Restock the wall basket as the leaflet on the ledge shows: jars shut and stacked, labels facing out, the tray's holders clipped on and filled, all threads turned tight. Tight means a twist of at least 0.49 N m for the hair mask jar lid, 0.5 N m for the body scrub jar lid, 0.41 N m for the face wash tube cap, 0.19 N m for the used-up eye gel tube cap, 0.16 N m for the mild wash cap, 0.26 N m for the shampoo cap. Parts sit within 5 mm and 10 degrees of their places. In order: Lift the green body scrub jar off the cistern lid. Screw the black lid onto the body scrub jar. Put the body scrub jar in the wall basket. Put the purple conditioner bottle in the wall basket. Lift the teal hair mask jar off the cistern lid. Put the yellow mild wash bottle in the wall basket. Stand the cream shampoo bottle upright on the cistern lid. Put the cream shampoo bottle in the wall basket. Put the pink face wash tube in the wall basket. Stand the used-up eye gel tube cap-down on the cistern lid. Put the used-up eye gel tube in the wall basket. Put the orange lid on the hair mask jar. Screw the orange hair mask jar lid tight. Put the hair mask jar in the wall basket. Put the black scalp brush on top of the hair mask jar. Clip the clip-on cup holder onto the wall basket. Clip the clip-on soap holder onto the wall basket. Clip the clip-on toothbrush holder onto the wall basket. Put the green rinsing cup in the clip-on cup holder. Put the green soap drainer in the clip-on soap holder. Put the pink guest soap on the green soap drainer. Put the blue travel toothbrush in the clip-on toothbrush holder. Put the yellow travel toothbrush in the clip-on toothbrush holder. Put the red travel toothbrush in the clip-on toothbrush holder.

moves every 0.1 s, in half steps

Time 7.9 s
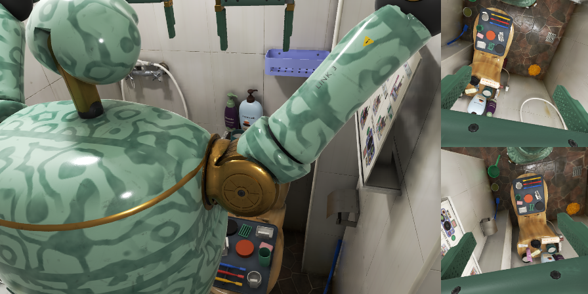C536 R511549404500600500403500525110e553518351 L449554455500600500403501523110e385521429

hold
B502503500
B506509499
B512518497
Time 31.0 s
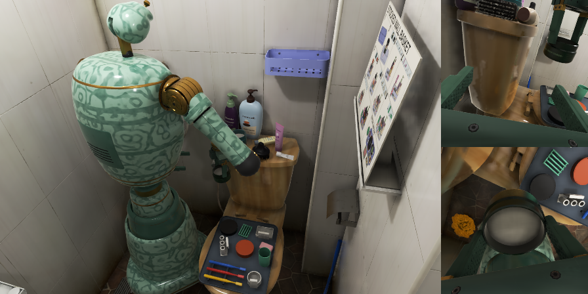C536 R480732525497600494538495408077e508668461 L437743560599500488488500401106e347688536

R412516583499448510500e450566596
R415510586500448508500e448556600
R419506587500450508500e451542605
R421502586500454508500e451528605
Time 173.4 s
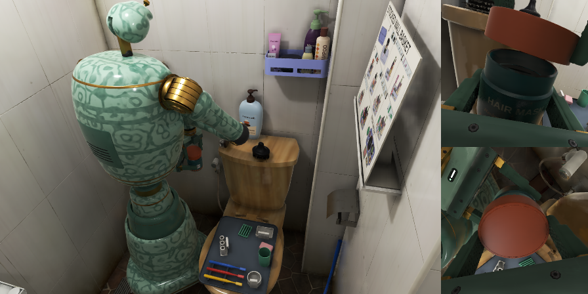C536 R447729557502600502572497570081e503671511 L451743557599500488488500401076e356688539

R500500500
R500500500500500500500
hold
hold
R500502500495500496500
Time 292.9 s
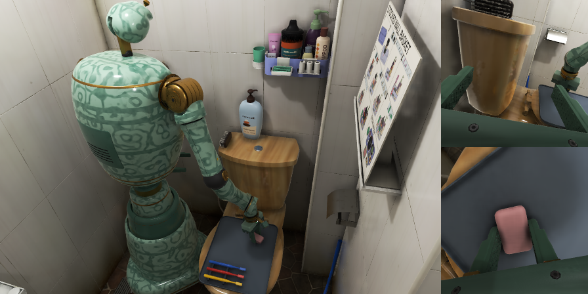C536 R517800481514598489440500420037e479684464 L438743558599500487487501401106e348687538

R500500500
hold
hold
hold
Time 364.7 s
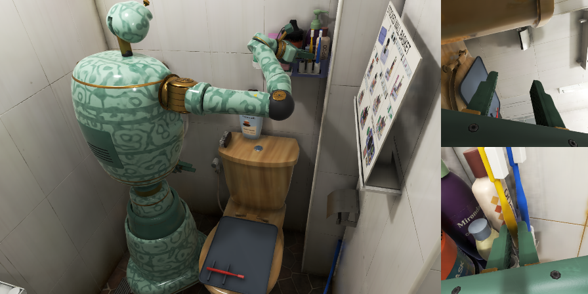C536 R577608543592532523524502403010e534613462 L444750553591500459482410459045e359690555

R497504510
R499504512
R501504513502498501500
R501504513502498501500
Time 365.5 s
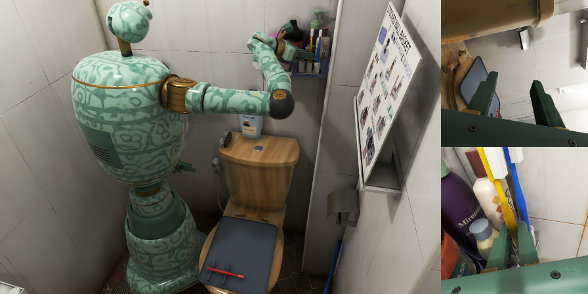C536 R577608544592533521522501403010e535613464 L444750553591500459482410459045e359690555

R499500498
R499502498502502499500
R499504498
R500504500500502500500
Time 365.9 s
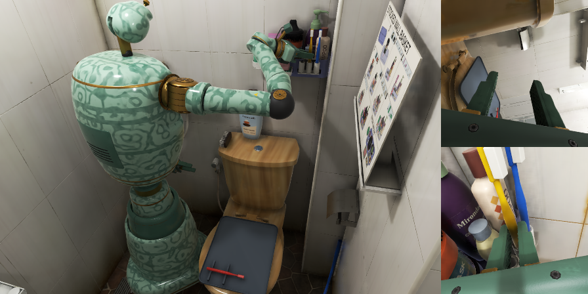C536 R576608543593532520521502402010e535614464 L444750553591500459482410459045e359690555

R500504500
R500506500
hold
R500504500
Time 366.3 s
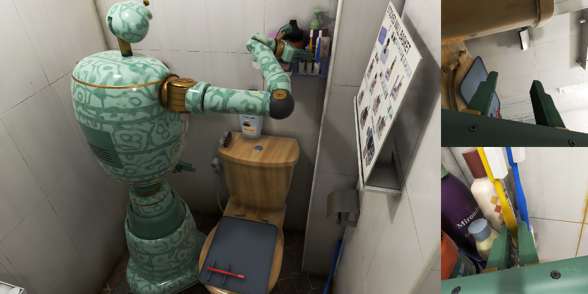C536 R576608543593531519520502402010e535614464 L444750553591500459482410459045e359690555

hold
R500504500499498502500
hold
hold
hold
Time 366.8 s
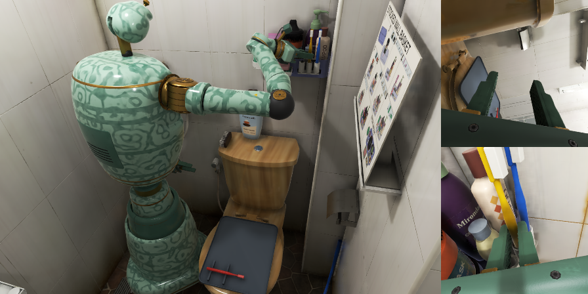C536 R576608543593531520521502402010e534614463 L444750553591500459482410459045e359690555

R502502501
hold
R502504501
hold
R497504495
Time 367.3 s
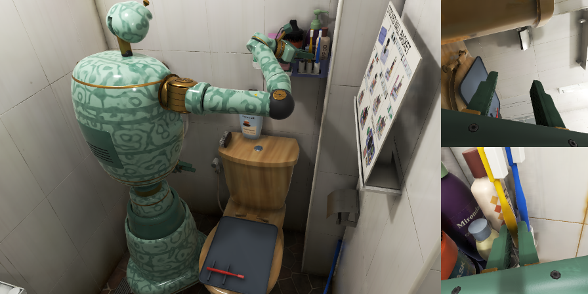C536 R576608543593531520521502402010e534614464 L444750553591500459482410459045e359690555

R496504493
R499504496
R499502502497498503500
hold
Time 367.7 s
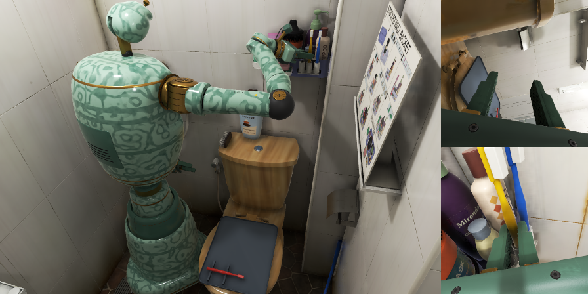C536 R576608543593532521521502402010e534614463 L444750553591500459482410459045e359690555

R499504502499498502500
hold
hold
hold
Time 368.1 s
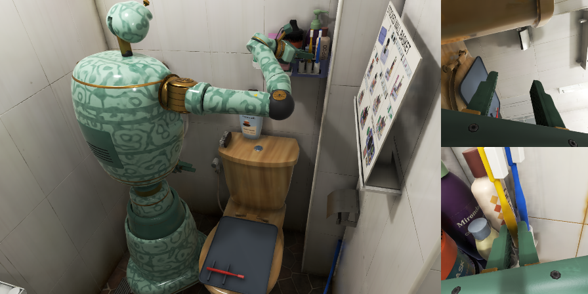C536 R576608543592531521522502402010e534613463 L444750553591500459482410459045e359690555

R498502501
hold
R499502504
hold
R499504504
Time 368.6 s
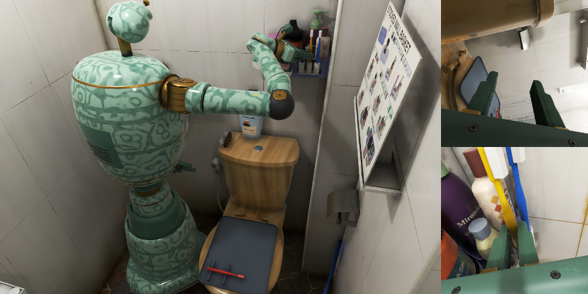C536 R576608543592532521522502402010e534614463 L444750553591500459482410459045e359690555

R501502504
R503502505
R503504505
R503504503
R505502504
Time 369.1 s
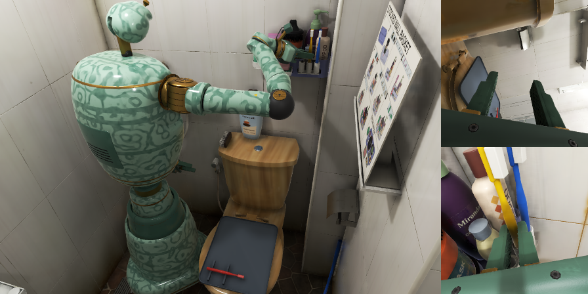C536 R576608543592532521522502402010e534614463 L444750553591500459482410459045e359690555

R508504502
R508504502
R508504502
R508502500
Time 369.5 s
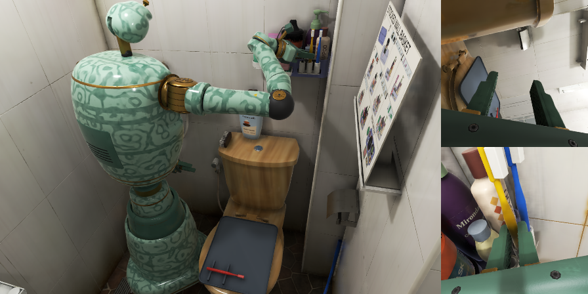C536 R577608543592532521522502402010e534614463 L443750553591500459482410459045e359690555

hold
R506504500
R502504499
R501504498
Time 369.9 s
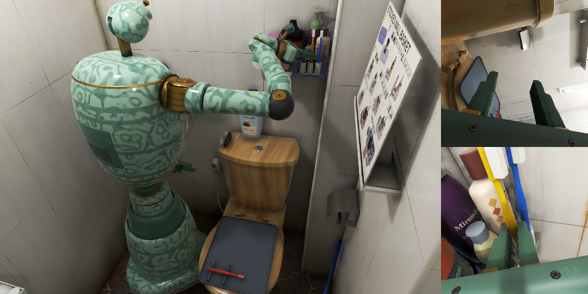C536 R578608543592532522522502402010e534613462 L444750553591500459482410459045e359690555

R499504498
R501502498
R502504501
R502504501498498501500
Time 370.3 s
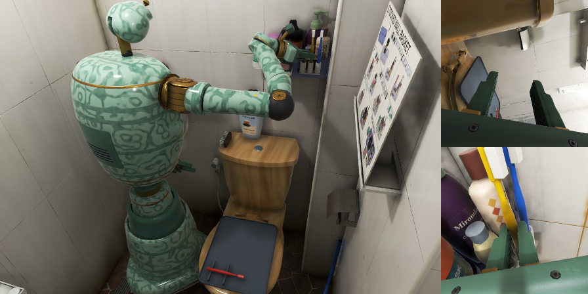C536 R578608543592532522522502402010e534613462 L444750553591500459482410459045e359690555

R502502501
hold
R501502498
R497504495
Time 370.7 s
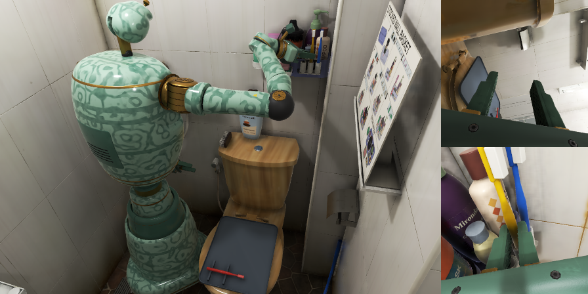C536 R578608543592532522523502403010e534613461 L444750553591500459482410459045e359690555

R496502493
hold
hold
R498502499
R500502500499498502500
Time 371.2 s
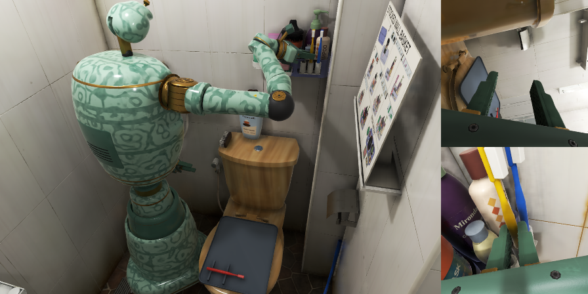C536 R577608542592531523523502403010e534613461 L444750553591500459482410459045e359690555

hold
hold
hold
R497502497
R493502494
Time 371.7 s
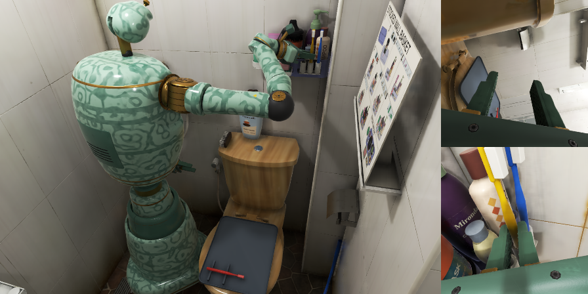C536 R577608542592531524524502403010e534613460 L444750553591500459482410459045e359690555

R491502493
hold
R491502495497498503500
R494502498
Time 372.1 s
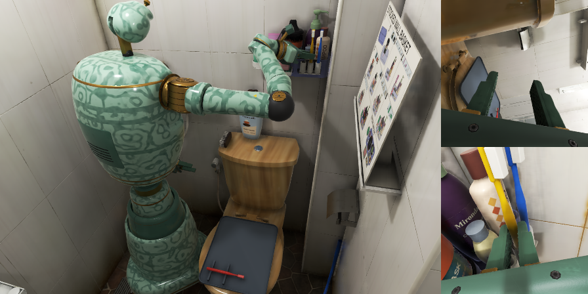C536 R577608542592531524525502403010e533613460 L444750553591500459482410459045e359690555

R496502499497496503500
R499502502
R501502502499498502500
R503502503
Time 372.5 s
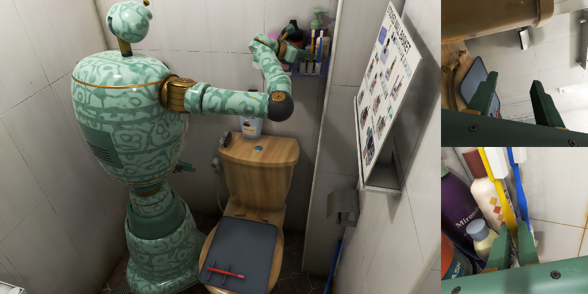C536 R577608542591532526527502404010e533613459 L444750553591500459482410459045e359690555

R503502503500498500500
hold
hold
hold
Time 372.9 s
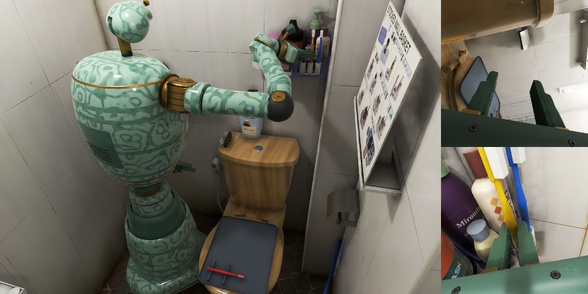C536 R578608543591532527527502404010e533613459 L444750553591500459482410459045e359690555

hold
R500504500
R498504501
hold
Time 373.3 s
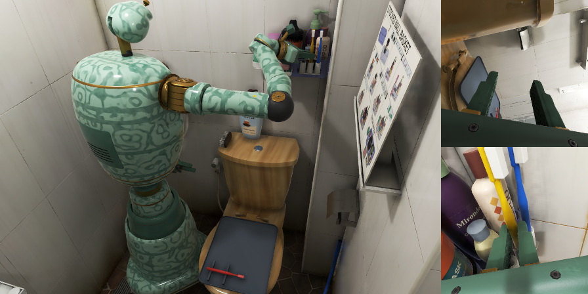C536 R577608543591531527527502404010e533613459 L444750553591500459482410459045e359690555

R495504503
R494504505
hold
R494504505
